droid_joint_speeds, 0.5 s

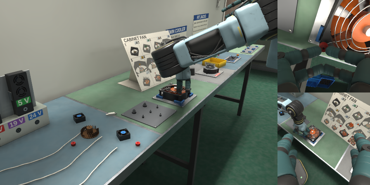R joints 48 75 -23 135 97 -62 89, 432 -147 387, 50 63 -60, 82 -57 9, 112, tips 19 -66 131, 19 66 131, -19 66 131, -19 -66 131. L joints 55 36 -73 97 -111 88 7, 436 116 52, -10 -9 -99, 65 -76 0, 5, tips 19 10 108, 19 -11 109, -19 -6 107, -19 6 107. Torso joints 781. Base. Camera -211 831 462, 75 -53 -39, -58 -82 0

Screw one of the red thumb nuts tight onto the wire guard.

[0.00, 0.01, 0.00, 0.00, 0.00, 0.00, 0.00, 0.00, 0.000, 0.000, 0.000, 0.000, 0.000, 0.000, 0.000, 0.000, 0.000, 0.000, 0.000, 0.000, 0.23, -0.02, -0.30, -0.01, 0.00, 0.08, -2.11, 1.00, 0.000, 0.000, 0.000, 0.000, 0.000, 0.000, 0.000, 0.000, 0.000, 0.000, 0.000, 0.000, 0.000, 0.000, 0.000, 0.000]
